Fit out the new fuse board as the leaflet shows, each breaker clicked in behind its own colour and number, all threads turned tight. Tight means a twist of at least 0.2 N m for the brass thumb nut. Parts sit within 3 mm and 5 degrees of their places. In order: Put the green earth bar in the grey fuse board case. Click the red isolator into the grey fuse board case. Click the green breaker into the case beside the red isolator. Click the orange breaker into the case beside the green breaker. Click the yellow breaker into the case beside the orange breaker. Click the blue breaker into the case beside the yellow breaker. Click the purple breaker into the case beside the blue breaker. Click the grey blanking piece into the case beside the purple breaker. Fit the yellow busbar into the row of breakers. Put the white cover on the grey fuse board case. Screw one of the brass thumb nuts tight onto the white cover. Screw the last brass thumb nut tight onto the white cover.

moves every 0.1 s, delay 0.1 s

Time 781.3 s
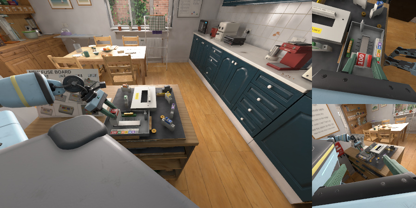C542 R569531265426528561564503577110e624576186 L446604345558582502503500400044e364543287 E535542

hold
hold
L498508500
L497517500
L498520500
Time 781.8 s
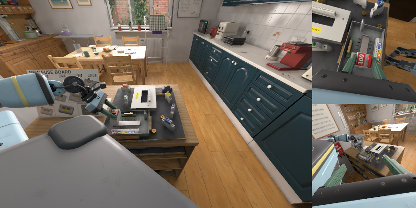C542 R569531265426528561564503577110e624576186 L445605345558582502503500400044e364543287 E535542

L499517500
L500515500
L500514500
L499513500
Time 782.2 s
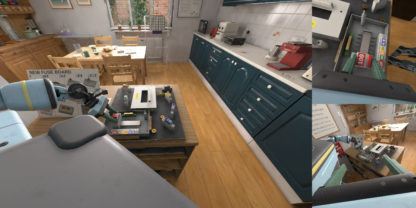C542 R569531265426528561564503577110e624576186 L445614345558582502503500400044e365543289 E535542

L499515500
L499516500500501501500
hold
hold
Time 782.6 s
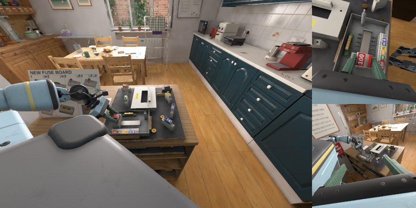C542 R569532266426528561564502577110e624576187 L445615346559581502503500400044e365544291 E535542

hold
hold
L499510500500500501500e501504502
L500505500500500500500e499504498
L500502500
